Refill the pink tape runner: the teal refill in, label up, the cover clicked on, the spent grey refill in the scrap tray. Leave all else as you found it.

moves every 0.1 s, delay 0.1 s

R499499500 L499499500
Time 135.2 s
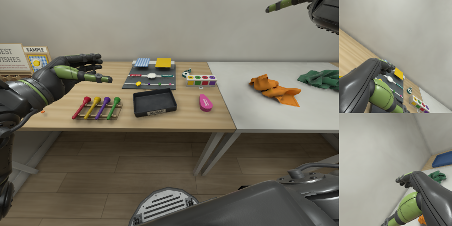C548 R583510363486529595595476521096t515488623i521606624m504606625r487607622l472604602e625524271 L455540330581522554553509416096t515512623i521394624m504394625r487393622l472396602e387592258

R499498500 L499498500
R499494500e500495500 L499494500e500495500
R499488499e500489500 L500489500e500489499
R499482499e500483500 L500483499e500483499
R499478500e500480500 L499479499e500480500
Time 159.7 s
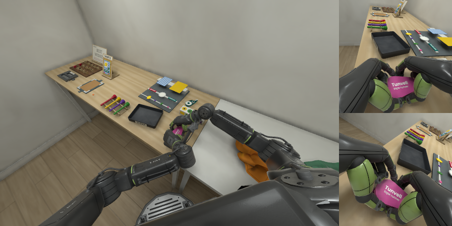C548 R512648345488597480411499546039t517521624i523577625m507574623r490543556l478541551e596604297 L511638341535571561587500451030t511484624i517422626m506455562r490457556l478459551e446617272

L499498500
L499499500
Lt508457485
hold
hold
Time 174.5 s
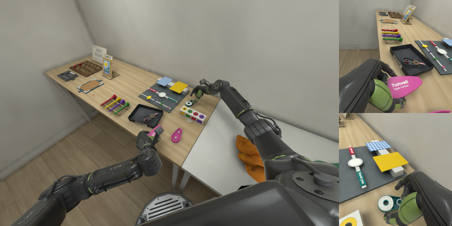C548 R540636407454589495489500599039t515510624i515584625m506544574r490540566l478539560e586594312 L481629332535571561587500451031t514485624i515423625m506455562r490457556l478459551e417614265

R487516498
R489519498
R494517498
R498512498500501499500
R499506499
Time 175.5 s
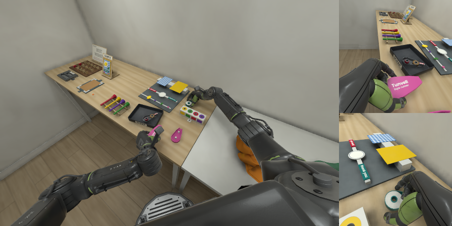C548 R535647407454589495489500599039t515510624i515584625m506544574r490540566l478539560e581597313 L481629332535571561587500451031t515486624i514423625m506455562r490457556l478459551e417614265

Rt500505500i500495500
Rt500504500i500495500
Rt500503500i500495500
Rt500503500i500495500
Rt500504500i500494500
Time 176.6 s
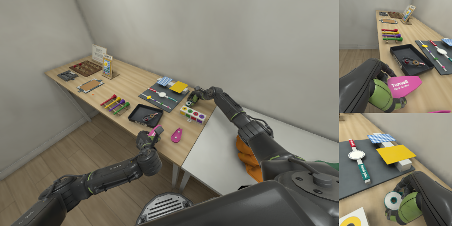C548 R535647407454589495489500599026t515517624i516574625m506544572r490540563l479539557e581597313 L481629332535571561587500451031t515486624i514423625m506455562r490457556l478459551e417614265

Rm500500497
Rt500512498m500500497r500500497
Rm500500497r500500497l500500498
hold
Rm500500497r500501497l500500498
R499497498 Lt500476495i504524495
Rm500500497l500501498
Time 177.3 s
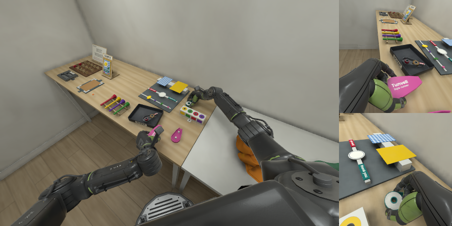C548 R535647407454589495489500599026t515518624i515574625m506544566r490540558l479540553e581597313 L481629332535571561587500451031t515485624i514423625m506455562r490457556l478459551e417614265

hold
Rm500501498r499501499l500501499
hold
R500497499
R500493499r500502499l500501500
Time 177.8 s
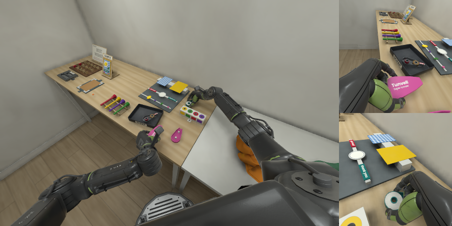C548 R535647407454589495489500599026t515518624i515574625m506545563r490542556l478541551e582597313 L481629332535571561587500451031t513485624i516423626m506455562r490457556l478459551e417614265

R499485498 Lt504476495
R499476497
R497468494500499500500
R496462488500497500500
R492460479500495500500
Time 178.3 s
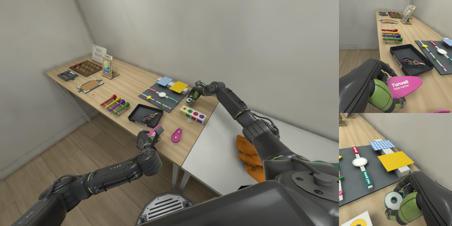C548 R535636405454589494488500599026t515518624i515574625m506545563r490543556l478542551e585595312 L481629332535571561587500451031t514485624i516423626m506455562r490457556l478459551e417614265

R489462470500492499500
R485468460500490500500
R482475452500488500500
R480484446500486500500e522496484
R479491444500485500500
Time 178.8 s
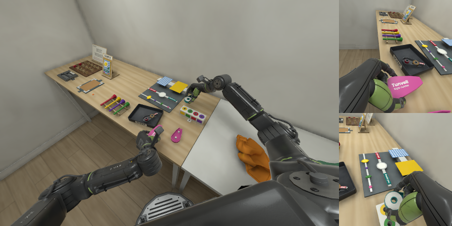C548 R528619386456589488472500596026t515518624i515574625m506545563r490543556l478542551e596592307 L481629332535571561587500451031t514485624i516423626m506455562r490457556l478459551e417614265

R478498443499485500500
R478502442499485500500
R478507443499485500500
R478513444500485500500 Lt504476495
R481522450500487500500
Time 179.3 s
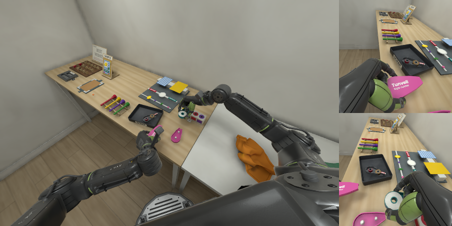C548 R517621355462589476448500585026t515518624i515574625m506545563r490543556l478542551e605592299 L481629332535571561587500451031t514485624i516423626m506455562r490457556l478459551e417614265

R485532461500490500500
R489533474499493500500
R494525487
R498514496
R499505499
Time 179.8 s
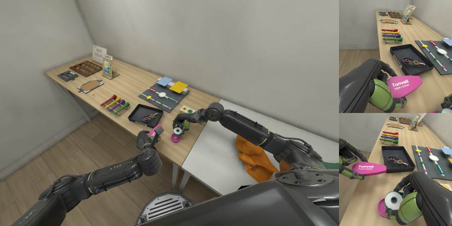C548 R512635340465589470437501577026t515518624i515574625m506545563r490543556l478542551e606598292 L481629332535571561587500451031t516485624i516423626m506455562r490457556l478459551e417614265

hold
hold
R499501497
R497504495500499501500
R495508493499499502500
R494511493
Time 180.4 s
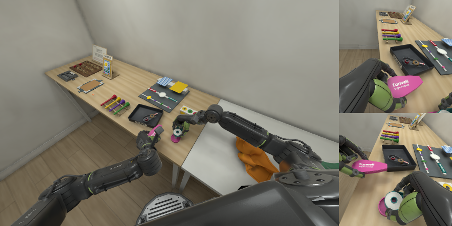C548 R511637340465589470436501577026t515518624i515574625m506545563r490543556l478542551e606599291 L481629332535571561587500451031t516485624i516423626m506455562r490457556l478459551e417614265

R495513494499500501500
R498513497
R499511499
R499509499
R499506499 Lt501476495
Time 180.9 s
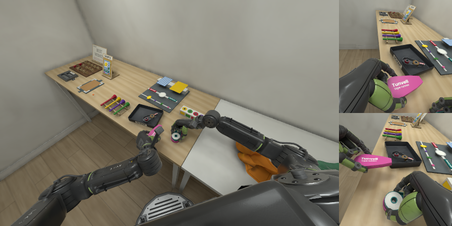C548 R510644338463588469436501577026t515518624i515574625m506545563r490543556l478542551e604602290 L481629332535571561587500451031t516485624i516423626m506455562r490457556l478459551e417614265

R499503499
Rt502511498
hold
hold
Rt500506499i500494499
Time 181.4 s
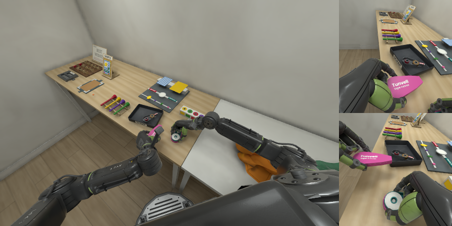C548 R509646338463588469436500577026t516517624i515573625m506545563r490543556l478542551e604602289 L481629332535571561587500451031t516485624i516423626m506455562r490457556l478459551e417614266

Rt499500500i500501500
Rt499498500i500503500
Rt499497500i500505500
Rt500494500i500508500m500499503r500499502l500499501
Ri500509500m500499507r500498505l500500503
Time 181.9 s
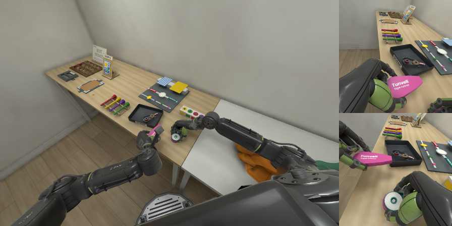C548 R509646338463588469436500577030t515515624i516575625m506545563r490543556l478542551e604602289 L481629332535571561587500451031t516485624i516423626m506455562r490457556l478459551e417614266

Rt500498500i500508500m500499508r500499504l500499504
Ri500502500m500499507r500498507l501497504
R500497499i500499500m500500505l501498505
R500494499
R500488499r500500502
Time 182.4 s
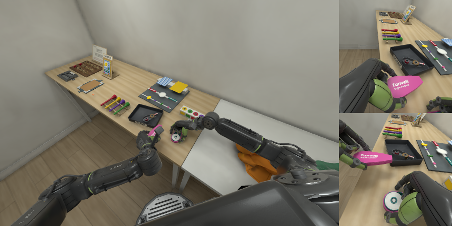C548 R509646338463588469436501577037t515511624i515583625m506543572r490540563l478539556e604602289 L481629332535571561587500451031t516485624i516423626m506455562r490457556l478459551e417614265

R499481499m500500501r500500502l500500502
R500473501500498500500 L502500500
R502467504500495500500 L507501500
R506465512499490500500t500505500i500495500 L517504501
R511468521498484501500 L528509503501500501500
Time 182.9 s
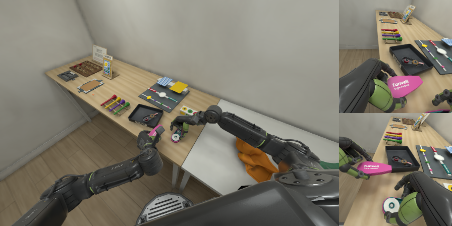C548 R510635339464588468434500575036t515511624i516583625m506543574r490540566l478539560e605598292 L482630332535571561587500451031t516485624i516423626m506455562r490457556l478459551e418614266

R513475527498480502500i500495500 L535512505e532505510
R513484527498479503500t500504500i500495500 L537512505501501501500e533504510
R510491522498482502500i500495500 L531509504e528503507
R506496514499488501500t500503500i500495500 L521506501501501500500e519502503
R502498506500494501500t500504500i500496500 L510502500
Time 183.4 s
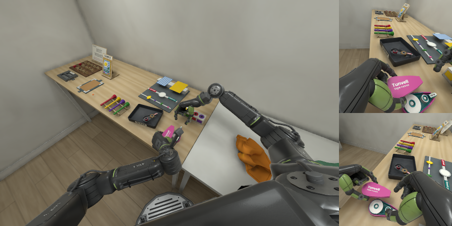C548 R516624351474585454413500550026t515517624i516575625m506543574r490540566l478539560e597594305 L499636335534571562587502450031t516485624i516423626m506455562r490457556l478459551e433616270

R500499501t500504500i500496500 L503501499
Rt500504500i500496500
R500499499t499504500i499496500
Rt499504500i499496500
Rt500504500i500495500
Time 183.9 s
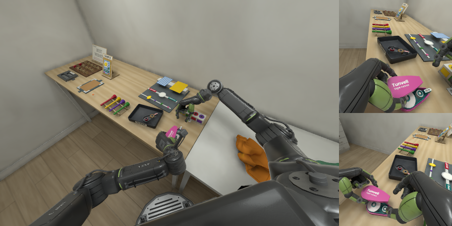C548 R517624353476585453411499545018t515523624i516569625m506543574r490540566l478539560e595594307 L502637336535570562586502449031t516485624i516423626m506455562r490457556l478459551e436617270

Rt500504500i500495500
Rt500504500i500495500
Rt500504500i500495500
Rt500504500i500495500
Rt500504500i501494500 Lt500476495
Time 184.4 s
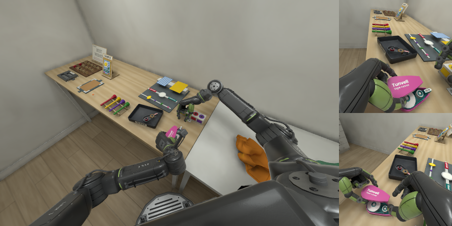C548 R517624353476585453411500545009t515528624i515562626m506543574r490540566l478539560e595594307 L502637336535570562586502449031t516485624i516423626m506455562r490457556l478459551e436617270

Rt500504500i501494500
Rt500504500i501494500
Rt500505500i501494500
Rt500505500i501495500
Rt500505500i500496499 L501499499
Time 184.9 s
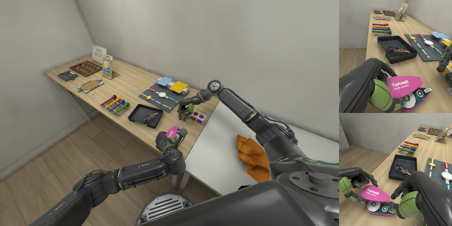C548 R517624353476585453411500545000t515534624i516554626m506543574r490540566l478539560e595594307 L502637336535570562586502449031t514485624i516423626m506455562r490457556l478459551e436617270

Rt500505500 L503499500
Rt500505500 L507501501501499500500
L512502503
R499500498t500506498i501494498m500500499r500500499l501500499 L516504504501499499500
R498502496m500500497r500500497l501500498 L515506504t503476495
